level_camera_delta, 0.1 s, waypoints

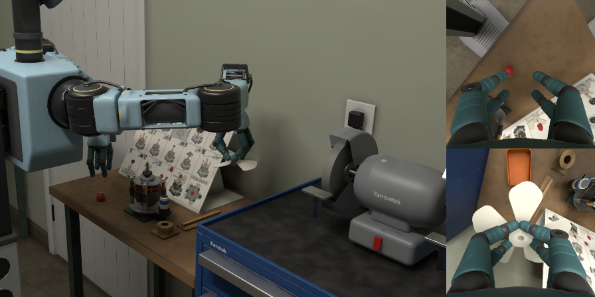R 43 504 1429, 1 100 0, -94 1 35, 0, tips 19 -10 127, 19 5 126, -19 22 131, -19 -21 131. L -353 614 1578, 0 100 0, 3 0 100, 38, tips 19 27 131, 19 -27 132, -19 -27 132, -19 27 131. Base. Camera 705, 1 32 95, 100 -3 0

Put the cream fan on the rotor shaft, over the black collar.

R424492512500499502500t500501500i500496498m500478492r500523491 L500500500500501500499t500499500i500500500m500500500r500500500 B500500500
